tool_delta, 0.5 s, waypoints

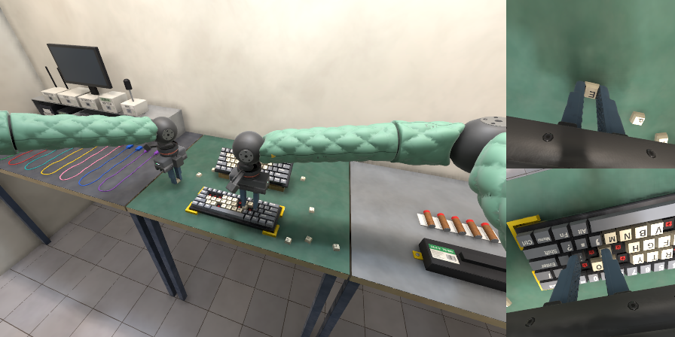R -9 516 501, 0 100 0, -95 0 31, 28. L -294 546 657, 0 100 0, 49 0 87, 16. Camera 572, 0 60 80, 100 0 0

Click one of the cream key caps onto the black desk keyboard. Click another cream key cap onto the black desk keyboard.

R528310487499500485500 L431501474501500434484
